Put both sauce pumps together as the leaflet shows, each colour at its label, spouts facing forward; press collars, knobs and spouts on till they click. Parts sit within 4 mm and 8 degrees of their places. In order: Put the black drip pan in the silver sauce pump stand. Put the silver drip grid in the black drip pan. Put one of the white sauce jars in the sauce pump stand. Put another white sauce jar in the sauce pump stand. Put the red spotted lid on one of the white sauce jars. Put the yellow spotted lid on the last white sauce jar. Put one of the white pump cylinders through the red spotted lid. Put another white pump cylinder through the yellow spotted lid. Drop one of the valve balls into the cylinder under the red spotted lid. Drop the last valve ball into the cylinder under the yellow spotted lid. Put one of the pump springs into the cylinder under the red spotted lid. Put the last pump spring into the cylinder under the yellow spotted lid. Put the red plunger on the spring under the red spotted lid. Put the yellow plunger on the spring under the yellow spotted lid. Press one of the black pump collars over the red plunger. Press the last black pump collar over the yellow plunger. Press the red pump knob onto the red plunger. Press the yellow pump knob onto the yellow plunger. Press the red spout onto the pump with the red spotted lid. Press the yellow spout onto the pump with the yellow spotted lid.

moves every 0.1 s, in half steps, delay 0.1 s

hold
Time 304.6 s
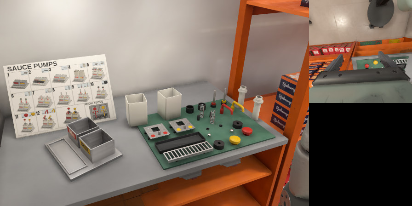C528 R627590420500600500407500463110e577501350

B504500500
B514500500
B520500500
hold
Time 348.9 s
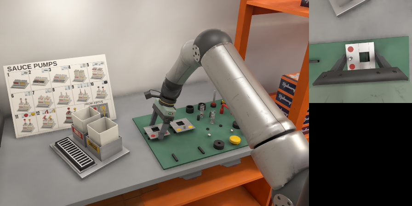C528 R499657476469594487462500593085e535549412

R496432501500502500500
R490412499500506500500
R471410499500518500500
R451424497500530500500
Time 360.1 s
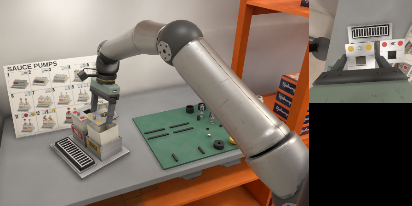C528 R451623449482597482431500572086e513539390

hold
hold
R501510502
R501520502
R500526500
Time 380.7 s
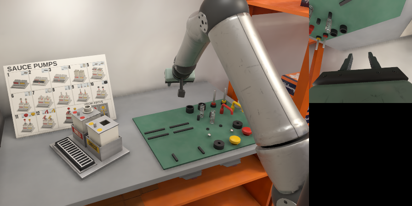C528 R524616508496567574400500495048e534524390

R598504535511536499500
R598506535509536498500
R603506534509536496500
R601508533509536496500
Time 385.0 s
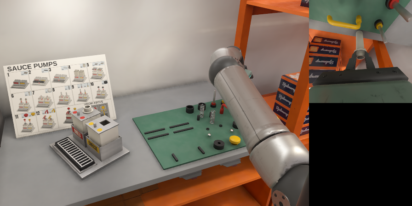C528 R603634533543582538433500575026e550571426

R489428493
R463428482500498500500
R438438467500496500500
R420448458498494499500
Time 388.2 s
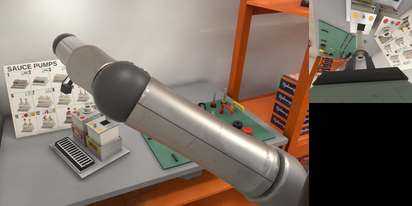C528 R456599454529581550414500550026e486546347

hold
R500500500
hold
hold
R498506499
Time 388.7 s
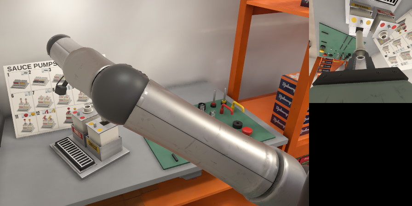C528 R454600452529582550414500550026e486547347

R496514499498500499500
R496518499e494512498
R500520500e493512496
R500530500e493512494
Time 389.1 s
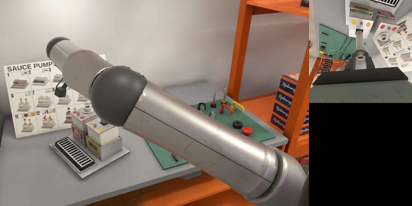C528 R454602452529582549414501550026e485549347

R500540500e493514496
R498548499e491518495
R501554498e489522495
R500556500
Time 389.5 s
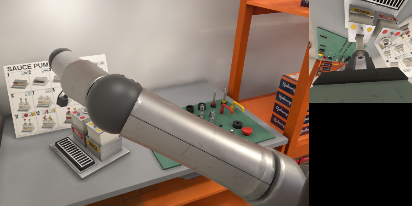C528 R454611452529582549414501550026e483552347

R500554500
R500542500
R500528500
R500520500
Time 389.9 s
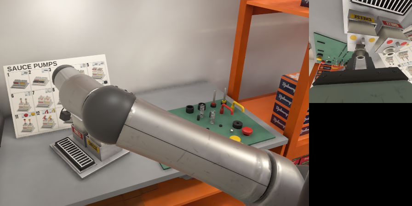C528 R454622452529582549414501550026e481557346

R500516500
hold
hold
hold
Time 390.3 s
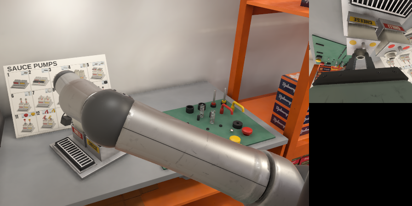C528 R454625452529582549414501550026e480558347

R500500500500500500513
hold
hold
hold
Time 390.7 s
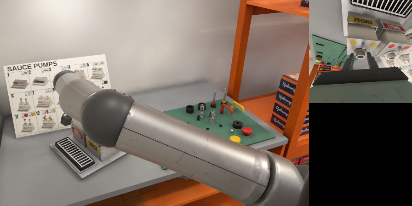C528 R454625452529582549414501550039e480558347

R500492500
R500478500
R506472500498502501500
R520474501495506505500
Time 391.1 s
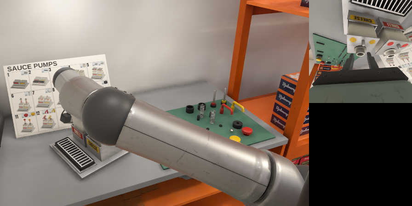C528 R454622452529582549414501550039e481557347

R542482507490512508500
R564492509482518512500
R577500512479522515494
R582504511479524517500
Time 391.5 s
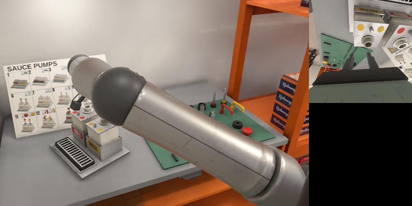C528 R465619454528589537420500559039e485550350

R582508511478524519500e532468544
R583510514478526519500e534472544
R585512514480526520500
R583514514482524520500
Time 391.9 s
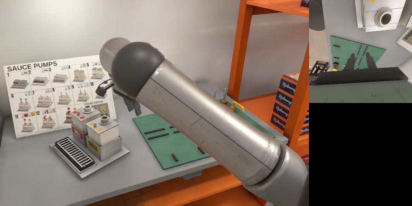C528 R483621457519597518433500574033e492542360

R583516514484524523500
R583516514484524523500
R585518516484524523500
R585520516486524523500
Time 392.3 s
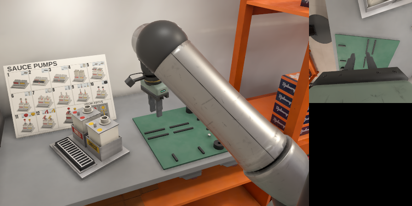C528 R502625460504600502448500585033e503535372

R587522517487524526500e551492557
R587524517489524526500e552498560
R587528521491524525500e556502563
R591532522491524525500e561508566
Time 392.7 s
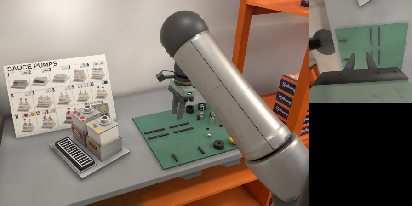C528 R521630464485599494465500594033e514533385

R590538520493524525500e565516567
R588542519493522525500e565522565
R584548520496518522500e562530564
R577554521498514516500
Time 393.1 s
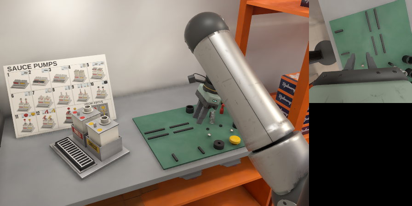C528 R542639469465593493481500598033e528537400

R560550514499510510500
R537538508500506506500
R518524503
R506510502
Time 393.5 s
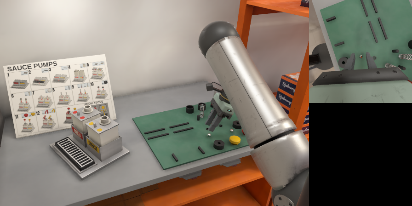C528 R553649471458590495488500599033e538544410

hold
hold
R500508500
R498518499
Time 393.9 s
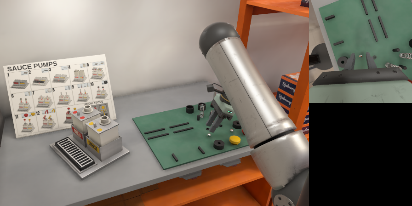C528 R553650472458591495488500599033e539544411

R498528501
R500534500
R500530500
R500520500
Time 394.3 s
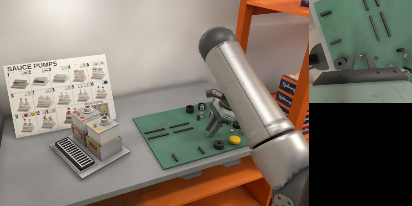C528 R553656472458591495488500599033e539548413

R500510500
hold
hold
R500500500500500500479
hold
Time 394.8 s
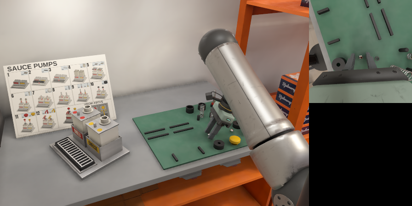C528 R553658472458591495488500599033e539549414

hold
hold
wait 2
R500484500
R498466499e493484488
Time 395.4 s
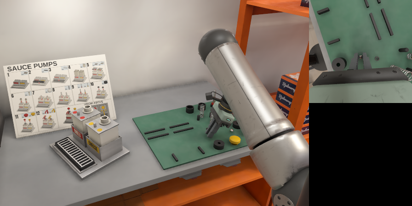C528 R553658472458591495488500599014e539549414

R485440500500502500500
R468422502498504499500
R448420501500506500500
R428428499500508500500
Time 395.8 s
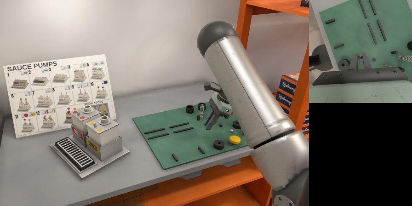C528 R550645472458591496490500599014e537542409

R413438500500508500500e459468452
R407450500500508500500
R402460501500510500500
R400464502500512500500
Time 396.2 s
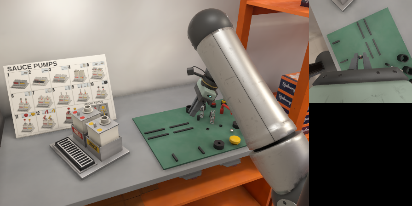C528 R531632472458591498496500600014e529534398

R398468502500510500500
R396474501499510502500e461500467
R396476501499510502500e458504470
R396480501500510500500e462506473
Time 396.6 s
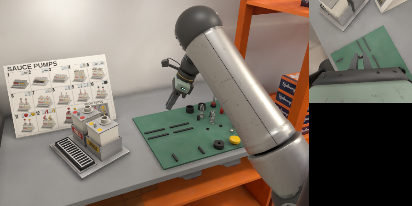C528 R508624472458591502504500600014e521532390

R394484501502510501500e463510476
R394486501500510500500e463516478
R394486501500512500500e463518482
R396488501502512501500e463522484
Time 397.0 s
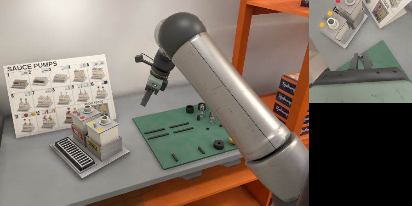C528 R485620472458591505512500599014e512535385

R394492501501510502500e464528486
R394492501499510502500
R394494501500508500500
R394496501502508501500
